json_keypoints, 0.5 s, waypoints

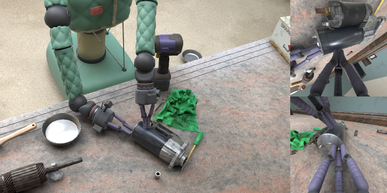R 780 -169 491, 83 56 -9, 50 -66 55, 15. L 815 -118 546, 57 -19 -80, 51 85 16, 2. Camera 1490 -629 1648, -54 39 -74, 48 87 11
{"right": {"points": [681.1, -235.6, 501.3, 771.6, -157.4, 481.4, 789.1, -180.6, 500.7]}, "left": {"points": [746.3, -95.2, 642.1, 820.5, -108.7, 548.1, 809.4, -127.1, 544.6]}}

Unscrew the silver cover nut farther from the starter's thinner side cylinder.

{"right": {"points": [681.1, -235.4, 500.5, 775.4, -162.2, 484.7, 785.6, -175.8, 495.3]}, "left": {"points": [745.0, -95.3, 634.1, 818.4, -109.4, 539.7, 808.2, -126.3, 536.4]}}
